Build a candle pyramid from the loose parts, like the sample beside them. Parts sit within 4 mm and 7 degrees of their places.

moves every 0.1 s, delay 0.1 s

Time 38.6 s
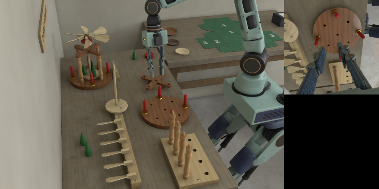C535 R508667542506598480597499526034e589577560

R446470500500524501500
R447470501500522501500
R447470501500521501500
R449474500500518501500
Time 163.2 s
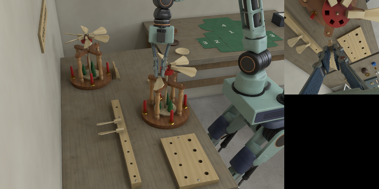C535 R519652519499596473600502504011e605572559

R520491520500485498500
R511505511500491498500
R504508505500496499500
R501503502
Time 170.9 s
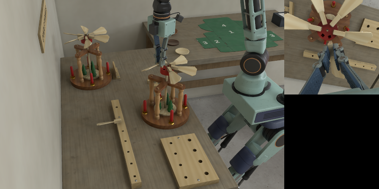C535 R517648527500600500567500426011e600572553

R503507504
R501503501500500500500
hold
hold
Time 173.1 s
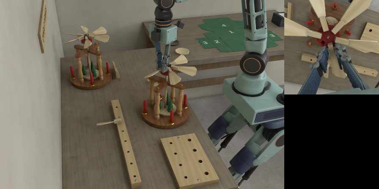C535 R518656528501600500569499427020e601572553

R493474501500502500500
R484477502500504499510
R471494505500506499500
R459512506501507499500e454517517
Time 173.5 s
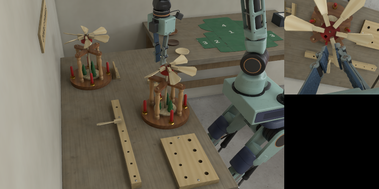C535 R515646528501600500566499425023e599573553

R452528504501509499500
R450536499500510500500
R453539490500511501500
R457539482501512501500
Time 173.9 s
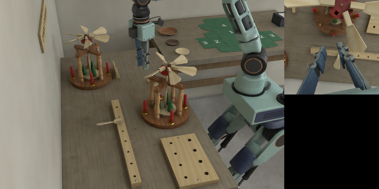C535 R496655530503600500556499417030e577582559

R461540472501512501500
R466539466501512501500
R471543466500512501500
R476549470500511501500
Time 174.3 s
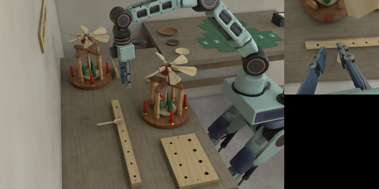C535 R479672519503600501540500408030e557596552

R483552479500510501500
R490552486500508501500e483523493
R495543492500506501500e489517498
R498530497500504501500e494509500
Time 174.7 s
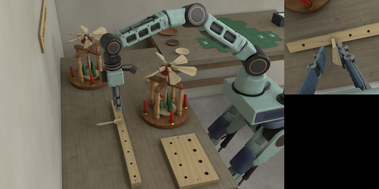C535 R471694509504600501526500403030e547609546

R499515499
hold
hold
hold
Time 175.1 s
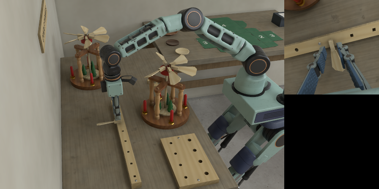C535 R470703508503600501522500403030e545612545

R500508500
R501516500
R501519500
R500515500
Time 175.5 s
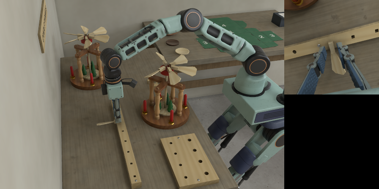C535 R470707508503600501522500403030e544613546

R500508499
hold
R500500500
R500500501500500500470
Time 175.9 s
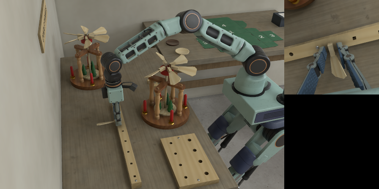C535 R471710508503600501522500403030e543614545

hold
R500500500
hold
hold
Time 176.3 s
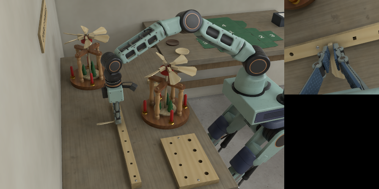C535 R471710508503600501522500403011e543614545

hold
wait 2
R500490500
R500479501
R502469502500502500500
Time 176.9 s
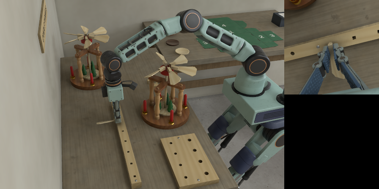C535 R470707508503600501522500403011e544614545

R504463506500504500500
R509456515500506500500
R514453525500509500500
R520454533500511500500
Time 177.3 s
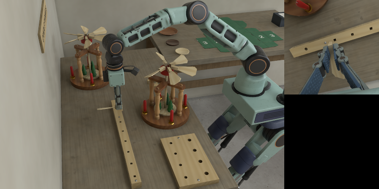C535 R473690513503600501515500401011e549606547

R523459536500511500500e531468522
R528460536500512500500e535469520
R532461532500512500500
R537460525500512500500
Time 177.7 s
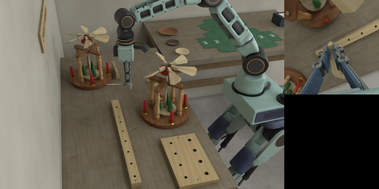C535 R486670530501600500495500400011e568587557

R541460518500512499500
R545461510500512499500
R546463504500511499500
R544469501500509499500
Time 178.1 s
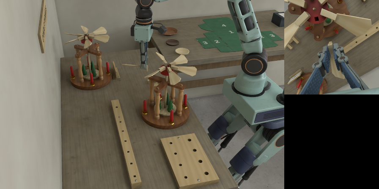C535 R502655535500600499480500402011e584578556

R537479501500506499500
R525494501501504499500
R514506500
R505508500500501499500
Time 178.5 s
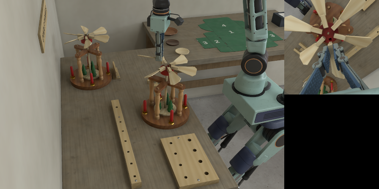C535 R516648536500600500471500404011e602572551

R501504500
hold
hold
hold
R499501499500499500500
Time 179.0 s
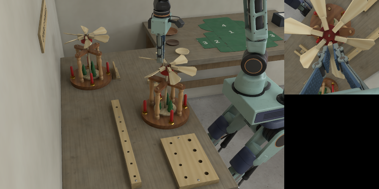C535 R517650536501600500471500404011e603572551

R499504499
R500505499500499500500
R500506500
R500505500
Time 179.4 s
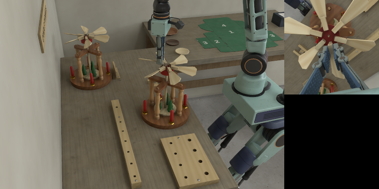C535 R517652536501600500472500404011e602572551

R500506501
R500506500
R500506500500501500500
R500505500
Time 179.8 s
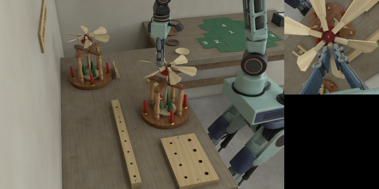C535 R517654536501600500472500404011e602572551

R500505500500501500510
R501503500500500500509
hold
hold
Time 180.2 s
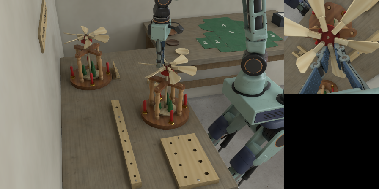C535 R517656536501600500471500404020e602572551

hold
hold
R500491500
R500480500
R500469500
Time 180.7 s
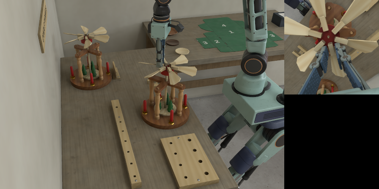C535 R517653536501600500471500404020e602572551

R500462500500500500540
R500455500
R500455500
R500463500
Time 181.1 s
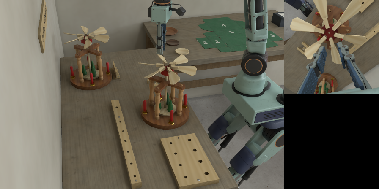C535 R517633536500600500471500404044e603572551

R500474500
R500487500
hold
hold
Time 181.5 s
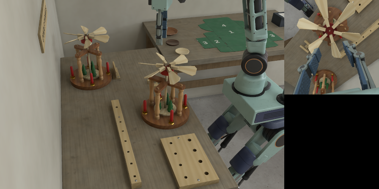C535 R517626536501600500471500404060e601572551

hold
hold
hold
hold
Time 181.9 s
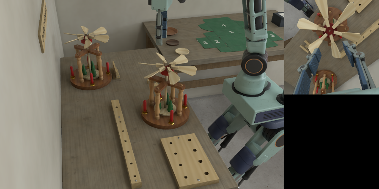C535 R517626536501600500471500404060e601572551

hold
hold
hold
hold
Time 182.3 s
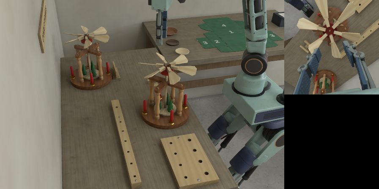C535 R517626536501600500471500404060e601572551

done
